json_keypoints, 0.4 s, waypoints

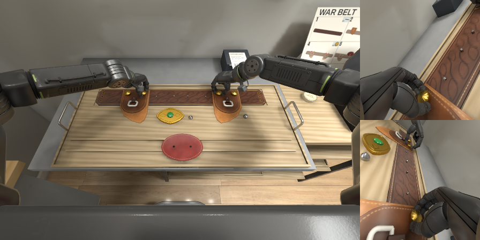R 592 -171 32, 0 -1 -100, 57 82 -1, 20, tips 13 23 104, 21 56 105, 5 55 106, -8 34 49, -18 33 44. L 592 160 31, -1 0 -100, -95 33 1, 21, tips 13 -21 104, 20 -55 105, 5 -55 105, -8 -34 50, -18 -33 45. Base. Head 0 58. Camera 124 1 552, 53 0 -85, 0 -100 0
{"right": {"points": [592.5, -169.8, 151.7, 580.7, -187.1, 31.9, 603.3, -154.5, 31.5], "thumb": [12.6, 23.1, 104.2], "index": [20.5, 55.9, 105.4], "middle": [5.2, 54.8, 105.7], "ring": [-8.4, 34.1, 48.9], "little": [-17.9, 33.4, 44.0]}, "left": {"points": [593.7, 160.1, 151.2, 572.9, 166.8, 31.5, 611.7, 153.5, 31.0], "thumb": [12.8, -21.5, 104.5], "index": [20.3, -55.0, 105.4], "middle": [5.3, -55.2, 104.8], "ring": [-8.4, -33.7, 49.9], "little": [-17.7, -32.9, 44.6]}, "base": [0.0, 0.0, 0.000], "head": [-0.002, 1.011]}

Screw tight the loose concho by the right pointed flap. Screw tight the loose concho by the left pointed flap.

{"right": {"points": [592.6, -171.3, 151.7, 581.1, -177.5, 31.7, 603.1, -164.9, 31.6], "thumb": [14.7, 36.8, 100.2], "index": [19.3, 48.7, 103.6], "middle": [4.9, 46.1, 102.6], "ring": [-8.4, 34.5, 48.0], "little": [-17.5, 33.4, 43.8]}, "left": {"points": [592.7, 160.0, 151.9, 582.8, 169.3, 31.9, 601.6, 150.5, 31.9], "thumb": [13.8, -35.2, 101.0], "index": [19.5, -48.9, 103.8], "middle": [5.3, -49.0, 102.8], "ring": [-8.3, -34.6, 47.6], "little": [-17.7, -33.9, 43.7]}, "base": [0.0, 0.0, -0.001]}
